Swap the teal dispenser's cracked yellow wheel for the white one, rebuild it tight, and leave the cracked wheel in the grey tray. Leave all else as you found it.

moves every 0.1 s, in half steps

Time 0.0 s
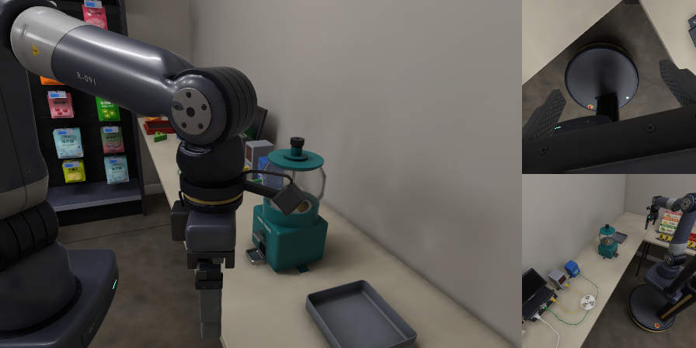C523 R490572320500600499509499400110e416489351

hold
R500494500
R500482500e500482500
R498466500e500464500
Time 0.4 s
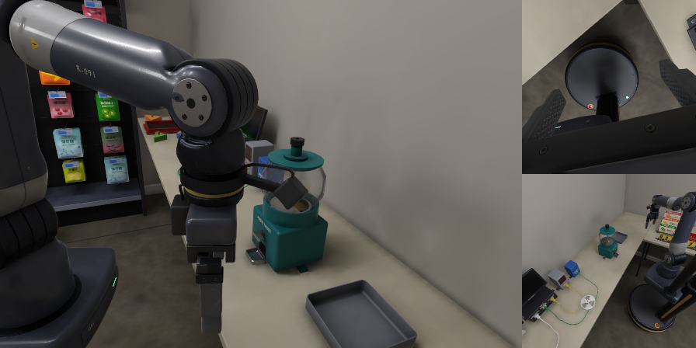C523 R490569320500600499509499400110e416487351

R498454500e498456500
R500446500e498456502
R500450500e498458500
R498458500e500458500
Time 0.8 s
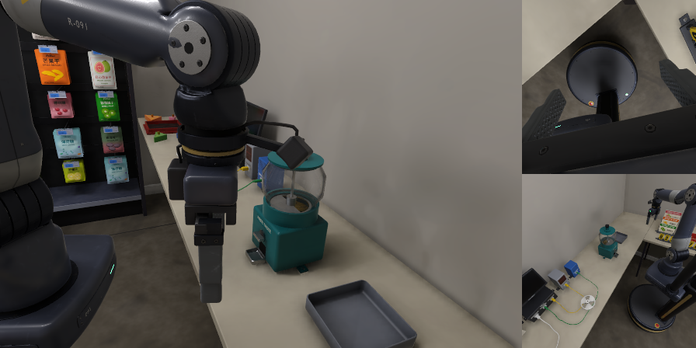C523 R490558320500600499509499400110e415478351

R498460500e500458500
R498460500e500458500
R500466500e502458498
R500482500e504470499
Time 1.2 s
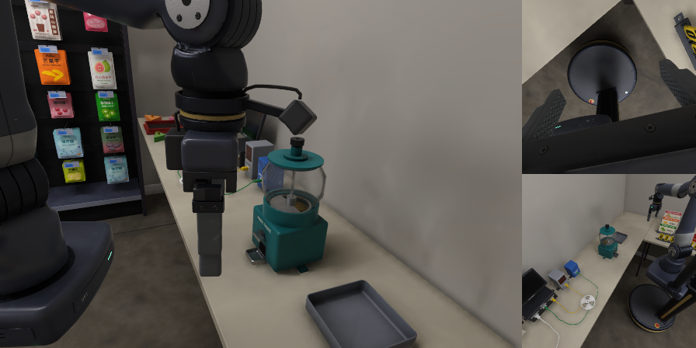C523 R490551320500600499509499400110e415469351

hold
hold
hold
hold
R500496502500500500460
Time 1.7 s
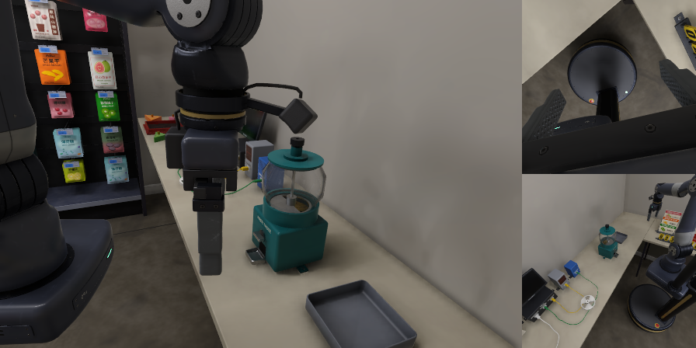C523 R490551320500600499509499400110e416467351

R506494517500496500460
R511490536500494500460
R520488561500498500460
R527486581500506500462
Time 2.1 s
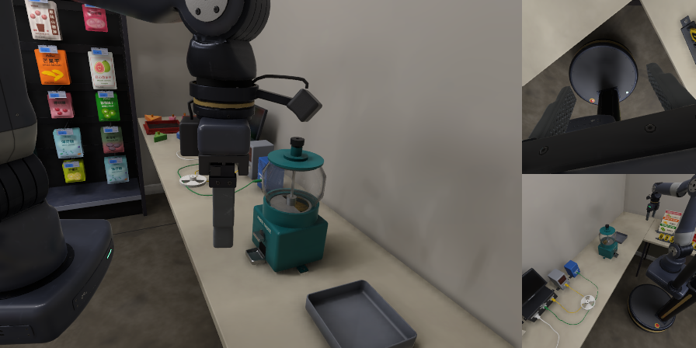C523 R493549327500600499511499401079e416467353

R532488591500518500500
R533488595502526500500
R533488597502530500500
R533488597502532500500
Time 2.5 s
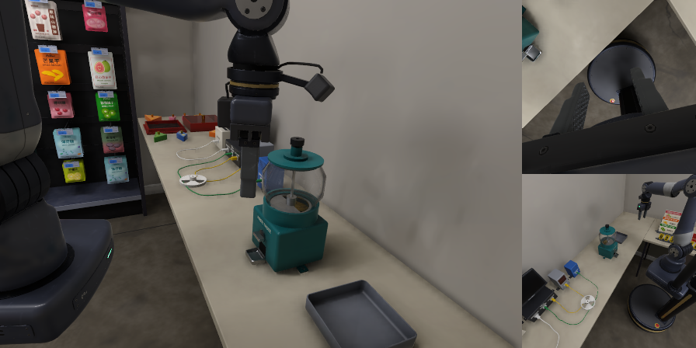C523 R500546348499600499494499400050e419468357

R533490597500534500500
R533490597500534498500
R535490598502534498500
R535488598502536500500
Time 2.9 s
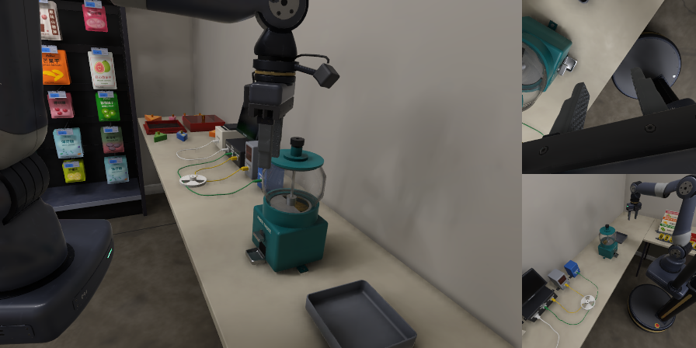C523 R508544370500600499469499405050e426470362

R531490593502536500500
R532490591502536498500
R530490589500536500500
R530492587500536500500
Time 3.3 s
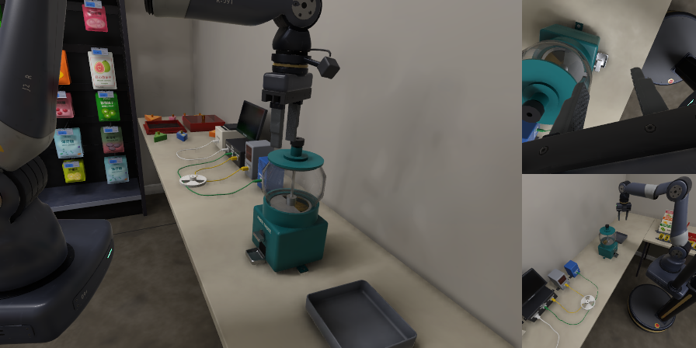C523 R516542390500600499444499417050e435474369

R531494585502536500500
R529494583502534498500
R529494583500528498500
R525494578500518500500
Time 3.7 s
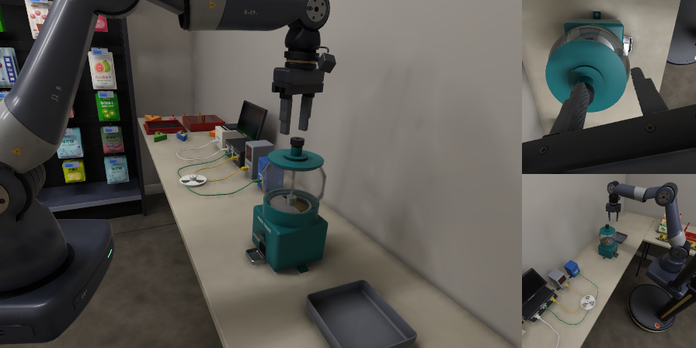C523 R523541409500600499426500433050e444481378

R520496561
R514500542
R505500519
hold
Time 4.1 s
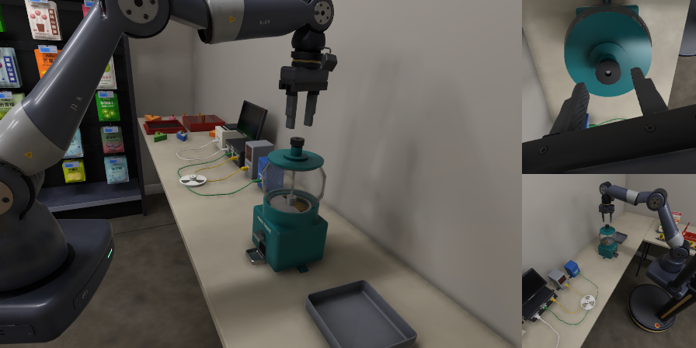C523 R526541420500600499423499436050e450487384

hold
hold
hold
hold
R497496495
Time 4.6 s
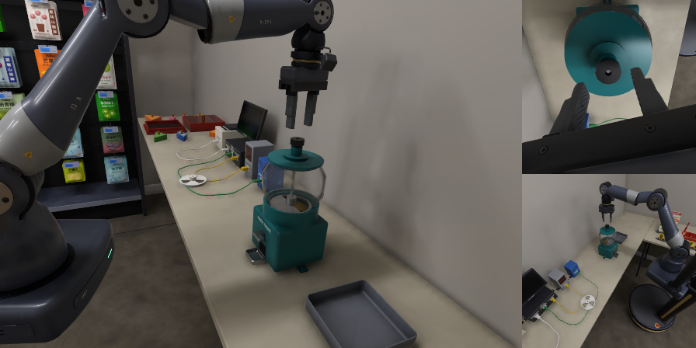C523 R526541420500600500423500436050e450486384

R497496494
hold
hold
hold
R498510502
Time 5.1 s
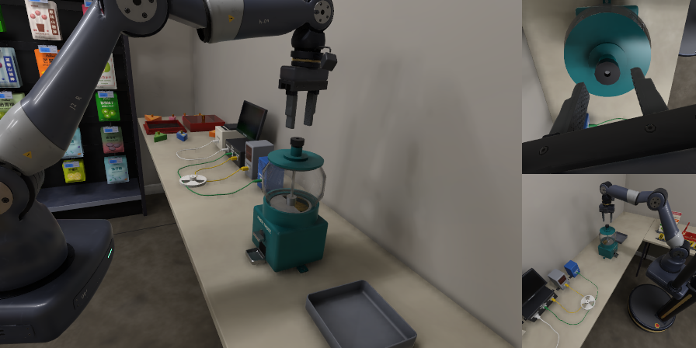C523 R526541419500600500423500436050e449486384

R497524504
R498536502
R498540498
R498534498
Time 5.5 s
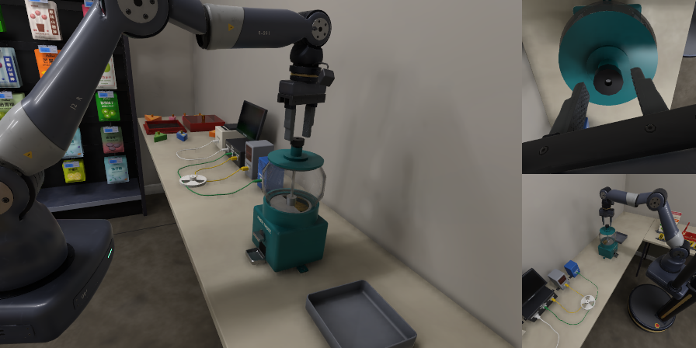C523 R526549420500600500423500436050e450486384

R498526498
R498514498
hold
hold
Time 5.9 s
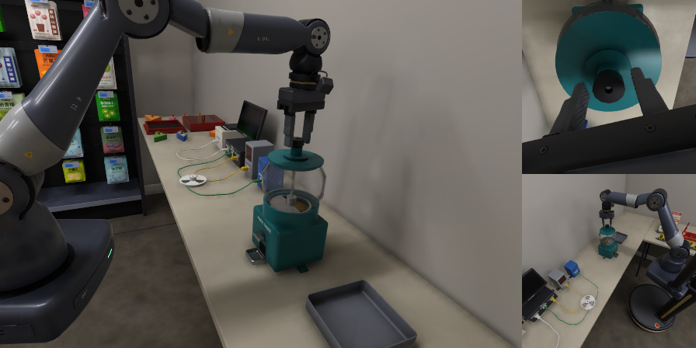C523 R526552420500600500423500436050e450487384

R498498498500500500475
hold
hold
hold
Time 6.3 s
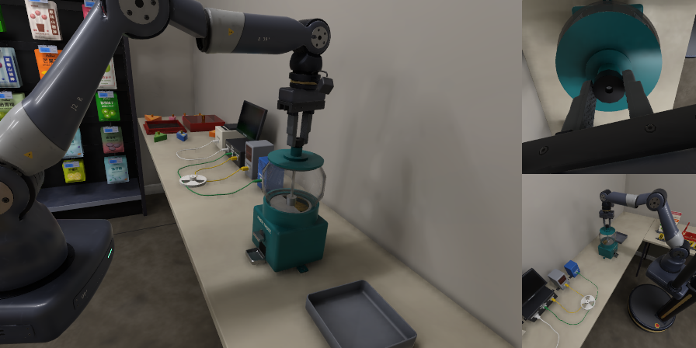C523 R526552420500600500423500436032e450487384

hold
hold
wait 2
R496498497500458500500
R496498497500414498500
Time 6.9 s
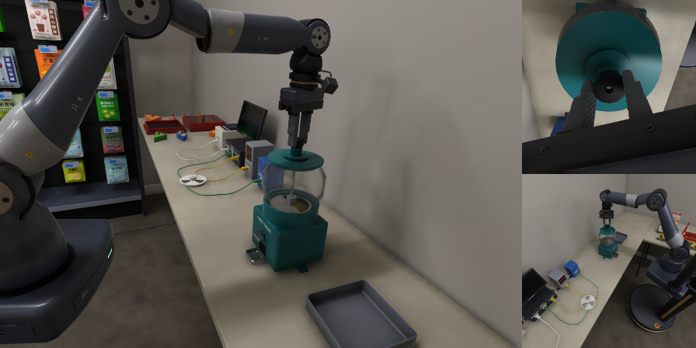C523 R526552420500600499438499421032e450487384

R496498497502398498500
R496496497502396500500
R496496497502398500500
R496496497502398500500
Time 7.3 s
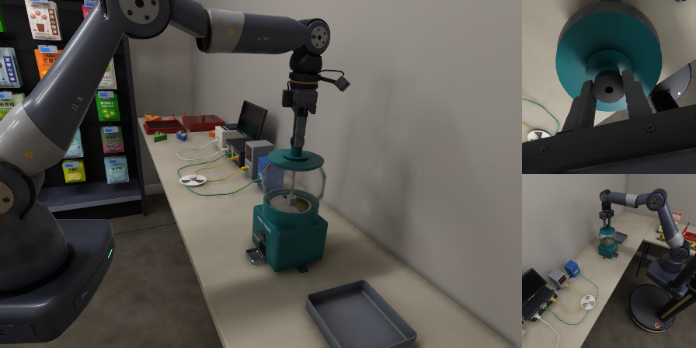C523 R526552420500600499511499401032e450487384

R497496495502398500500
R497496495502398500500
R497496495502400500500
R497496495502398500500
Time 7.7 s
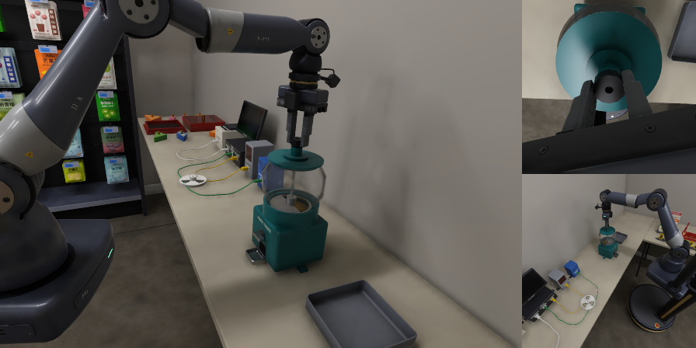C523 R526552420500600499577499436032e450487384

R497496495502396500500
R497496495502398500500
R497496495502398500500
R497496495502400502500
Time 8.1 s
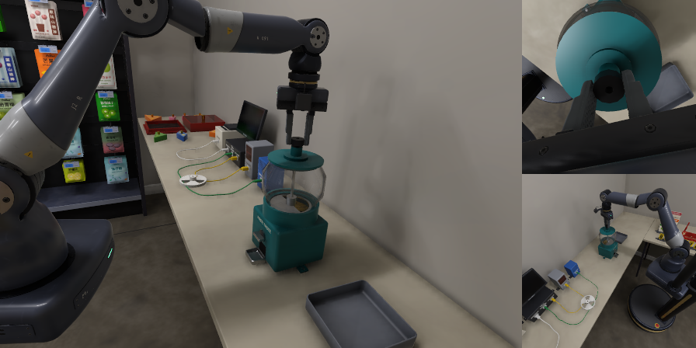C523 R526552420501600499600499508032e449486384

R497496495502398502500
R497494495502396502500
R499494496500398502500
R499494496500400502500
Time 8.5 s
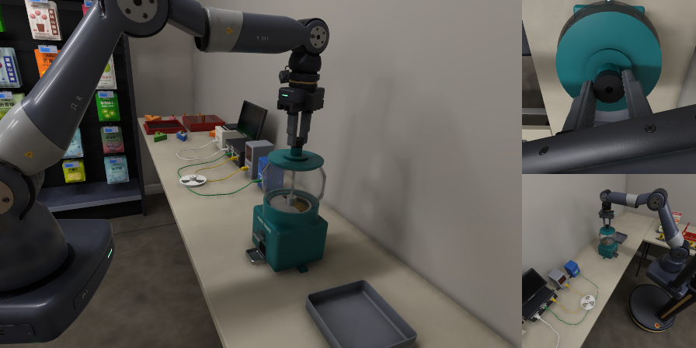C523 R526552420501600500567500575032e449486384

R499494496500398502500
R499494496500396502500
R499494496500398500500
R499494496500406500500
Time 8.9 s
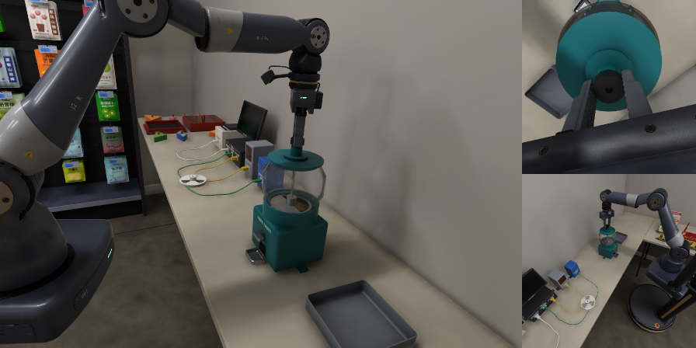C523 R526552420500600500496500600032e449486384

R499494496500440500500
hold
hold
R499494496500500500500
hold
R498498498
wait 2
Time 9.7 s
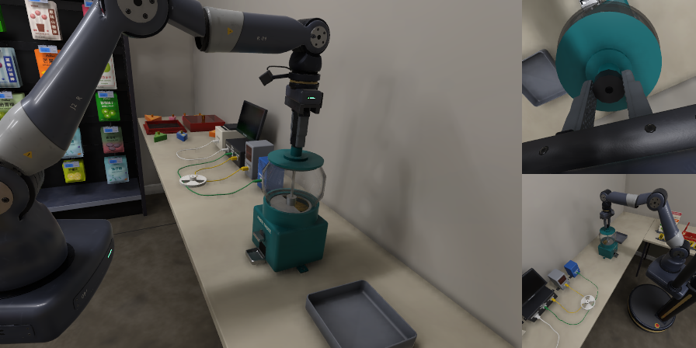C523 R526552420500600500479500598031e450486384

hold
R499496496500546500510
R499494496500592500500
R498496498500610502500
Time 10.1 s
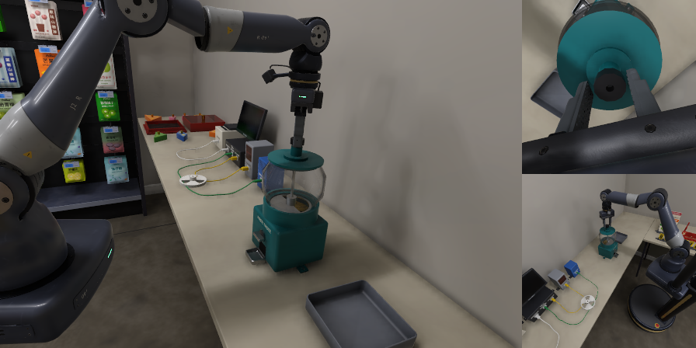C523 R526551420501600500523500597041e449486384

R498498498500610502500
R496500497500610500500
R496498497498612500500
R496498497500610500500
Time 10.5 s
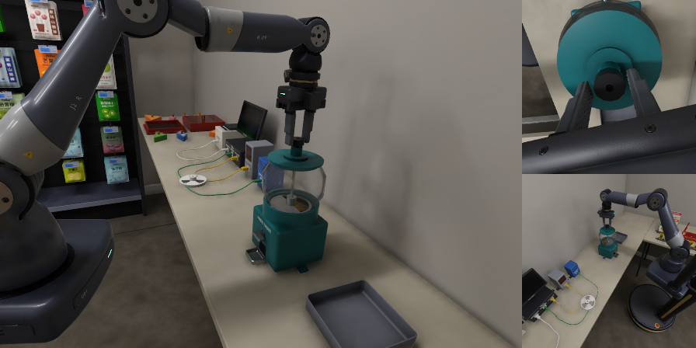C523 R526551420500600499587500549041e450486384

R498500498500610500500
R498498498500610502500
R498498498500610500500
R498498498500612500500
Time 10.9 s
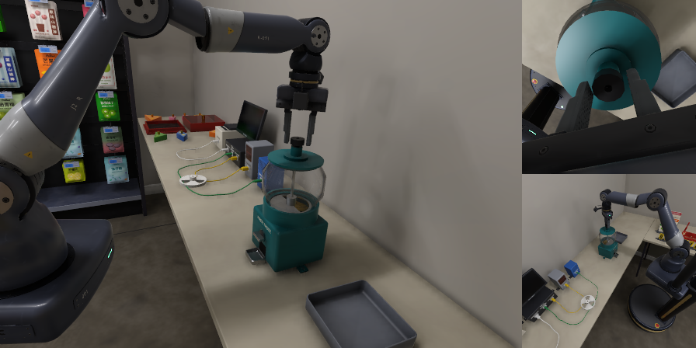C523 R526551420500600499595499468041e450486384

R496498497500610500500
R498500498500610500500
R498498498500610500500
R498498498500610500500
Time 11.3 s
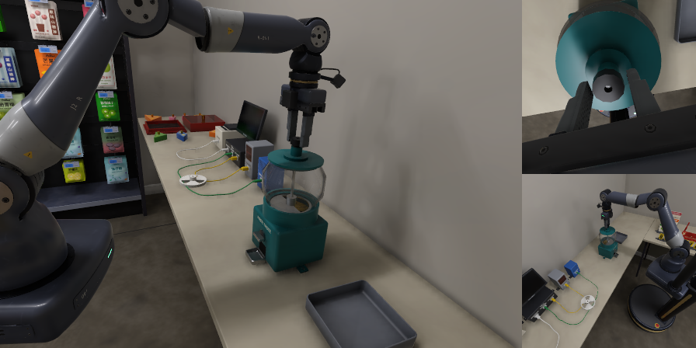C523 R526551420500600499541499409041e450487384

R498498498500612500500
R498500498500610500500
R496498497500610500500
R496498497500610500500
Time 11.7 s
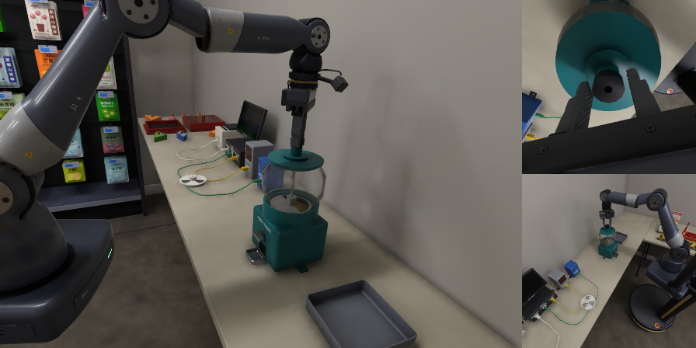C523 R526551420500600499459499409041e450487384

R498498498500610500500
R498498498500610500500
R498498498500610500500
R498498498500610500500
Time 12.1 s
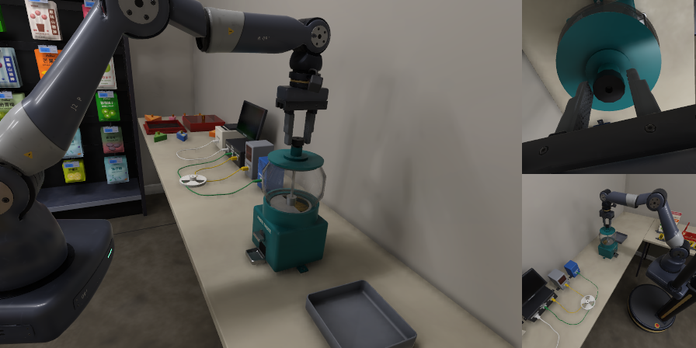C523 R526551420500600499405500468041e450487384

R498500498500612500500
R498500498500612500500
R496498497500610500500
R496498497500610500500
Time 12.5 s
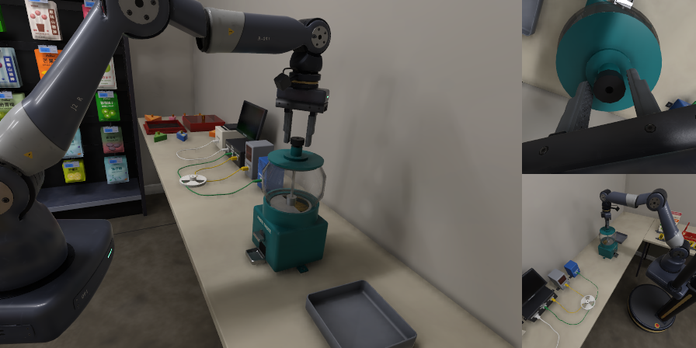C523 R526552420500600500413500549041e450487384

R498498498500604500500
R498498498500564500500
hold
hold
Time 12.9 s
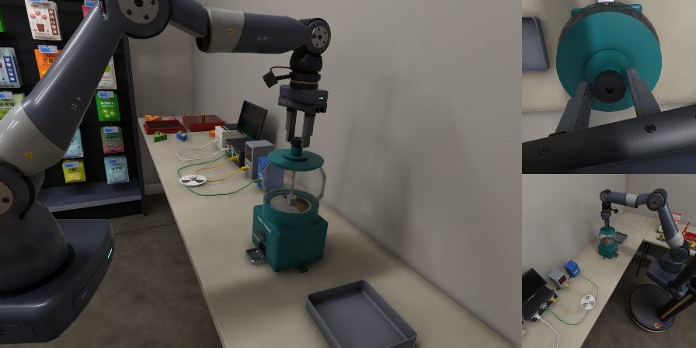C523 R526552420500600500438500579041e450487384

R498498498500500498500
hold
hold
R498498498500454500484
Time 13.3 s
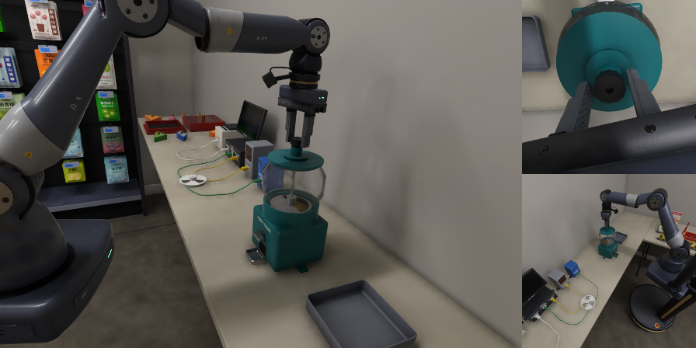C523 R526552420500600500435500576041e450486384

R498498498500408500500
R498498498500392500500
R498498498500390500500
R498496498500390500500
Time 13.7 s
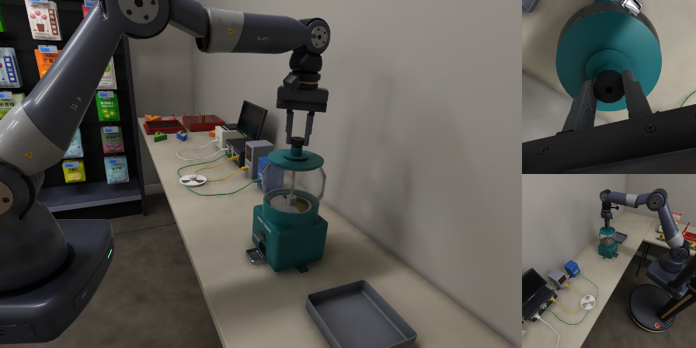C523 R526552420500600500400500505031e450487384

R498496498500388500500
R498496498502388500500
R498496498502390500500
R496496497502390500500
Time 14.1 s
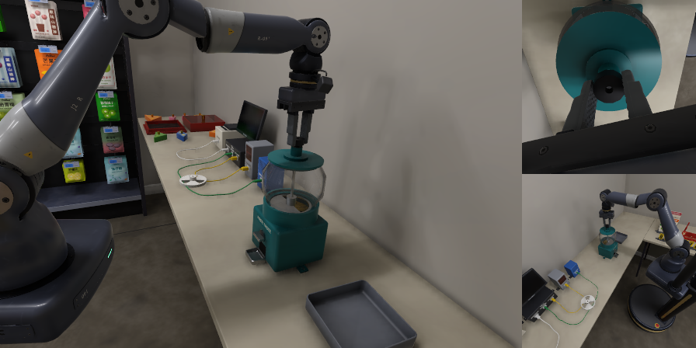C523 R526552420500600499429500429031e450487384

R496496497502390500500
R496496497502388500500
R496496497502388500500
R496496497502392500500
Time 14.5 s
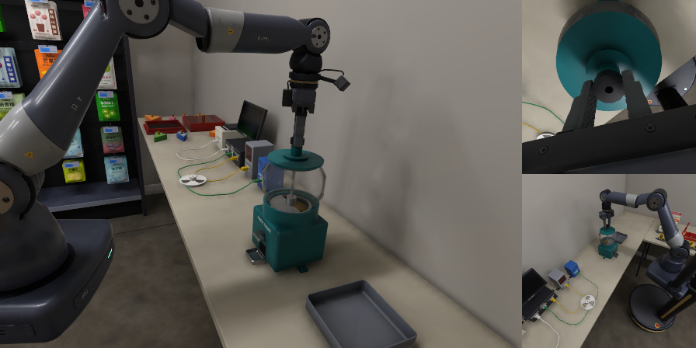C523 R526552420500600499505499400031e450487384

R497496495502390500500
R497496495502388500500
R497496495502388500500
R497496495502388500500
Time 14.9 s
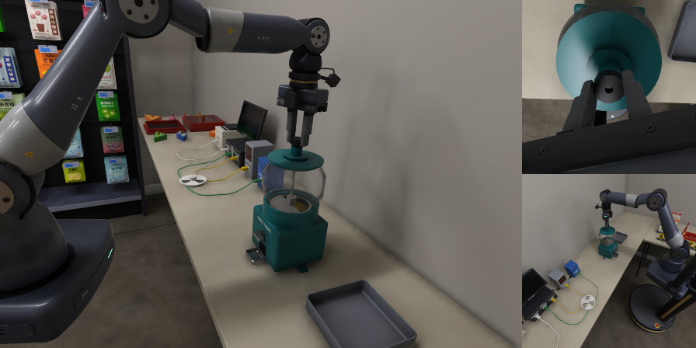C523 R526552420501600499577499436031e450486384

R497496495502390500500
R497496495502390500500
R497494495502390502500
R497494495502390502500
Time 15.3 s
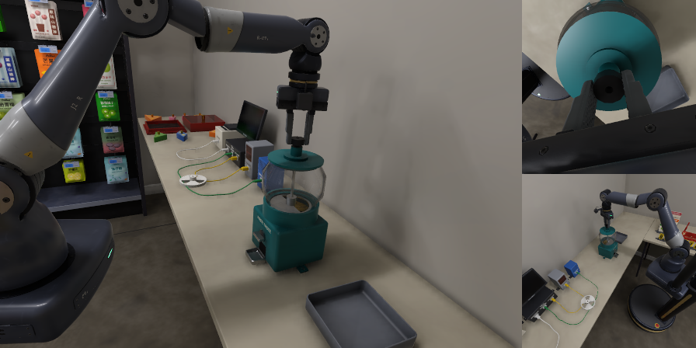C523 R526551420501600499599499515031e449486384

R499494496502390500500
R499494496502390500500
R499494496500390500500
R499494496500390500500
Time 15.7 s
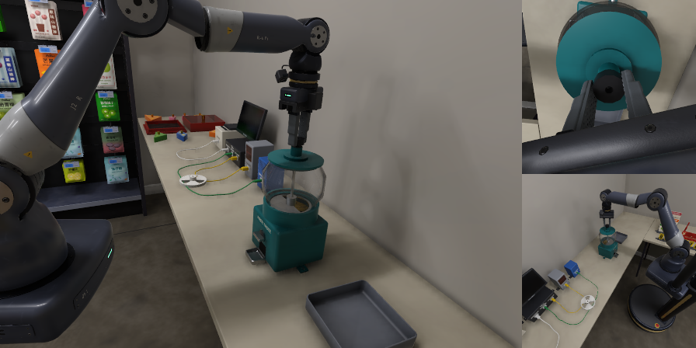C523 R526551420501600500556500583031e449486384

R499494496500390500500
R499494496500390500500
R499494496500398500500
R499494496500436500500
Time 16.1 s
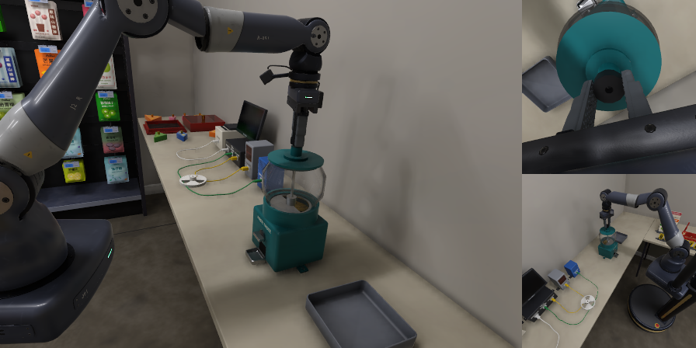C523 R526551420500600500483500599031e450486384

R499494496500476500500
hold
hold
R498498498500500500500
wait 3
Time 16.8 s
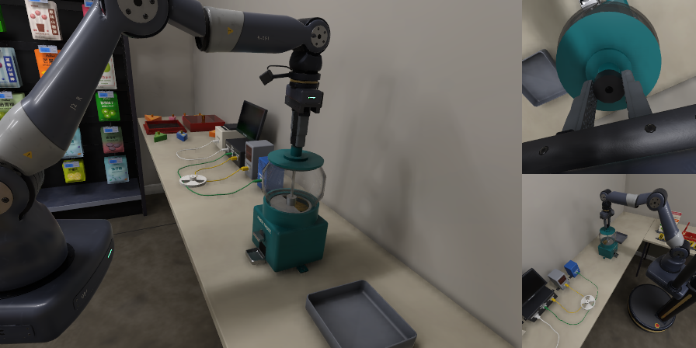C523 R526551420500600500479500598031e450486384

R499496496498546500511
R499494496498594500500
R498496498500610500500
R496498497500610500500
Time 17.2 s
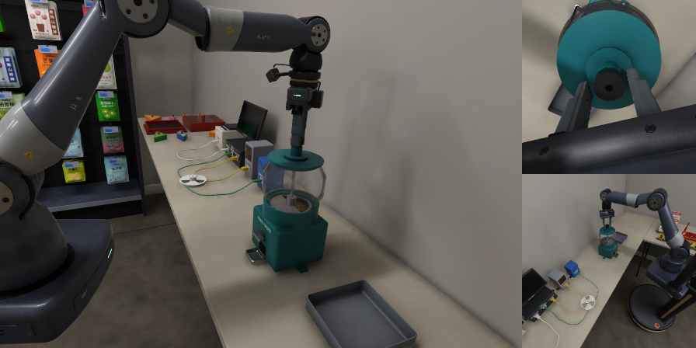C523 R526551420501600500542500591042e450486384

R496500497500612502500
R498498498500610502500
R498498498500610500500
R496498497500612500500
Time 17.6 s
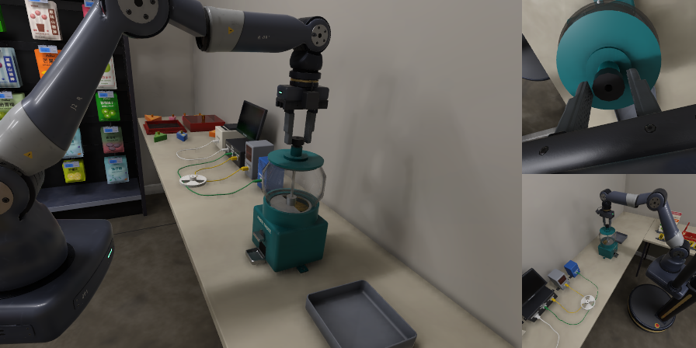C523 R526551420500600500596500529042e450487384

R496498497500610500500
R498500498500610500500
R498500498500610500500
R498498498500610500500
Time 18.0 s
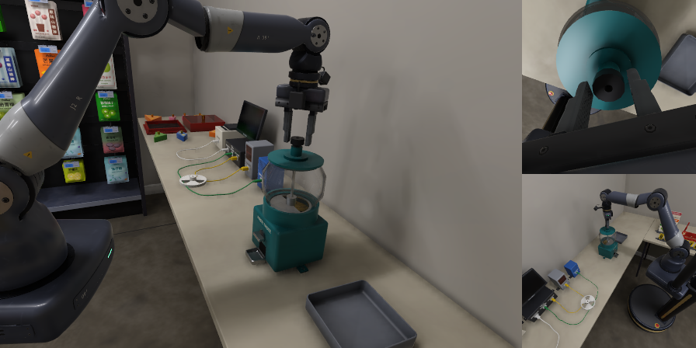C523 R526551420500600500586500449042e450486384

R498498498500610500500
R498498498500610500500
R498498498500612500500
R498498498500612500500
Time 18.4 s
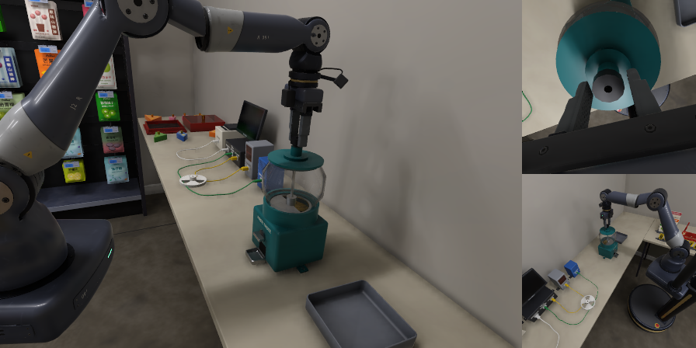C523 R526551420501600499520499402042e450486384

R496498497500610500500
R496498497500610500500
R498498498502610500500
R498498498502610500500
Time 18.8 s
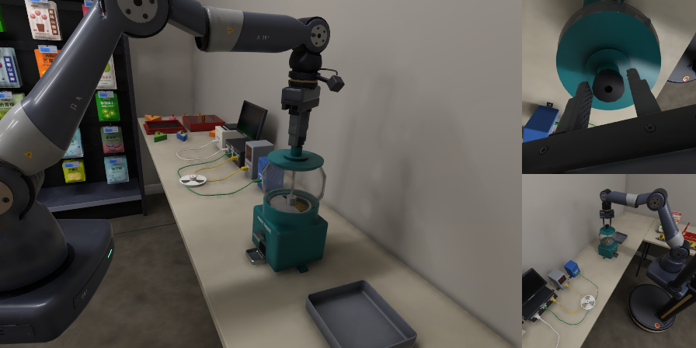C523 R526551420500600500441500419042e450486384

R498500498500610500500
R498498498500610500500
R498498498500610500500
R498498498500612500500
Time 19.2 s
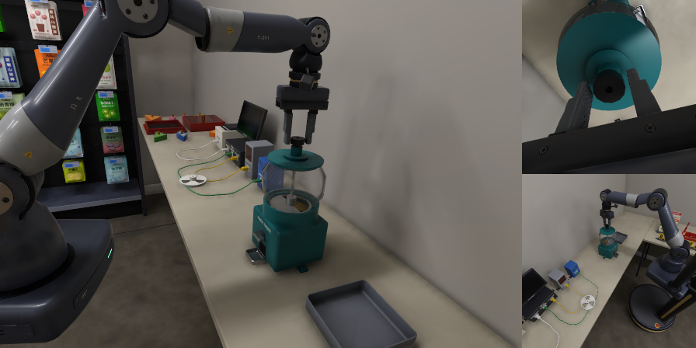C523 R526551420500600500401500488042e450486384

R498500498500612500500
R498498498500610500500
R496498497500610500500
R496498497500604500500
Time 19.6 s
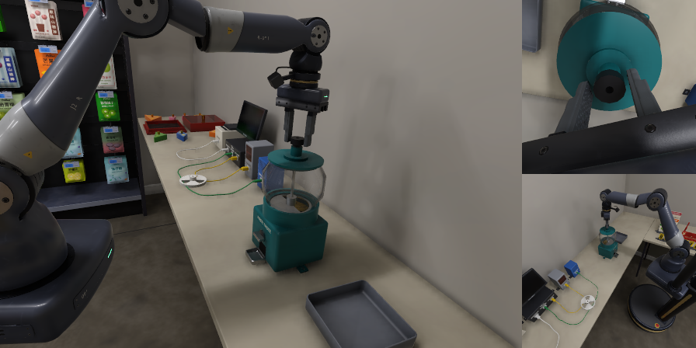C523 R526551420500600500424500566042e450486384

R498498498500564500500
hold
hold
hold
